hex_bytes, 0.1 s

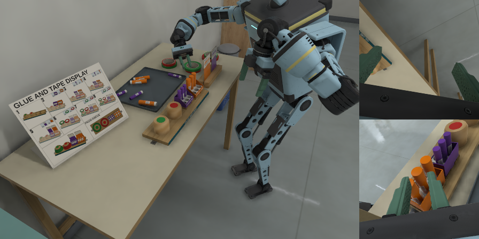R 21 678 1270, 24 41 -88, -97 11 -21, 26. L 248 527 827, -18 98 -7, 32 -1 -95, 110. Base. Camera 833, -2 64 77, 100 3 0

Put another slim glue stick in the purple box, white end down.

80A8B87F27B075A887C29800800800800800800000800800800
